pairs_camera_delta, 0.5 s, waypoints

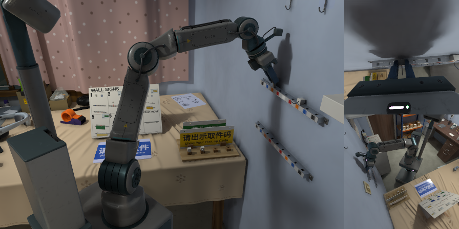R 374 -132 918, 59 69 41, 13 42 -90, 17. Base. Camera 763, -3 -90 -43

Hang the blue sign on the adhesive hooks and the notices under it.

position x=+5 y=+5 z=+2 rotation rx=+0.3 ry=+0.0 rz=-0.1 grip=-17 | base forward=+0 left=+0 turn_left=+0.0
